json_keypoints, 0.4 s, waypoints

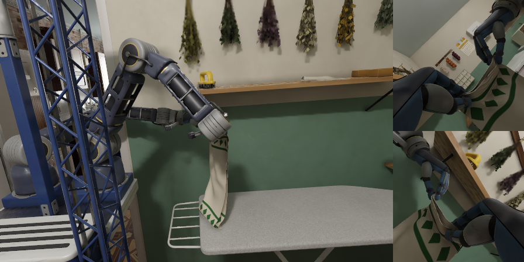R 228 -588 1262, 63 -14 -77, 75 -17 64, 0, tips 12 29 105, 16 42 105, 4 42 106, -10 38 103. L 333 -548 1262, -24 -69 -68, 23 64 -73, 0, tips 13 -32 105, 17 -44 106, 3 -40 105, -10 -38 102. Camera -562 -507 1470, 97 1 -24, -1 -100 -7
{"right": {"points": [153.2, -570.2, 1354.0, 221.0, -585.8, 1255.7, 235.9, -589.3, 1268.6], "thumb": [12.1, 29.5, 105.3], "index": [15.9, 41.5, 105.2], "middle": [3.7, 42.1, 106.5], "ring": [-10.3, 38.3, 102.5]}, "left": {"points": [361.7, -465.1, 1344.0, 334.9, -541.7, 1255.0, 330.4, -554.5, 1269.7], "thumb": [13.1, -32.5, 105.0], "index": [17.3, -44.2, 106.1], "middle": [3.0, -40.2, 105.0], "ring": [-10.4, -38.3, 102.1]}}

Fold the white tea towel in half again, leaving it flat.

{"right": {"points": [175.7, -618.9, 1294.6, 242.0, -640.1, 1196.3, 256.6, -644.7, 1209.2], "thumb": [14.5, 48.1, 98.5], "index": [16.2, 31.4, 101.6], "middle": [3.8, 35.9, 102.8], "ring": [-10.3, 38.2, 102.5]}, "left": {"points": [372.1, -520.5, 1287.8, 355.1, -596.4, 1195.8, 352.1, -610.2, 1210.0], "thumb": [13.8, -49.7, 98.3], "index": [16.6, -32.4, 101.6], "middle": [3.4, -36.4, 103.0], "ring": [-10.4, -38.2, 102.1]}}
